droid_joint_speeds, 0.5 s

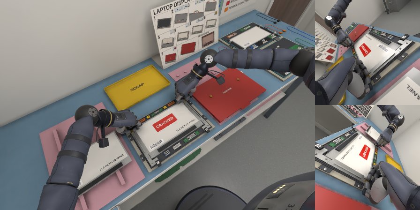R joints 69 46 -82 85 110 -55 -58, 545 -159 2, 1 6 -100, 11 99 6, 1, tips 18 35 106, 19 56 107, 7 44 71, -10 40 63, -22 40 57. L joints 65 35 -73 73 107 -70 -71, 554 117 1, -1 -5 -100, 17 98 -5, 1, tips 18 -34 106, 19 -56 108, 6 -44 71, -10 -41 63, -21 -40 57. Torso joints 643. Base. Camera 216 185 634, 50 -30 -82, -57 -82 -5

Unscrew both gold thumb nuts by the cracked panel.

[0.14, -0.55, -0.03, -0.83, 0.20, -1.12, -1.46, 1.00, -0.001, 0.007, -0.001, 0.001, -0.005, -0.002, 0.000, 0.000, -0.002, 0.000, 0.002, -0.002, -0.001, 0.000, -0.002, -0.13, 0.35, -0.08, 0.80, -1.22, 0.76, 2.25, 1.00, 0.000, 0.000, 0.000, 0.000, 0.000, 0.000, 0.000, 0.000, 0.000, 0.000, 0.000, -0.002, 0.000, 0.000, 0.000, 0.001, 0.000, 0.000, 0.000]
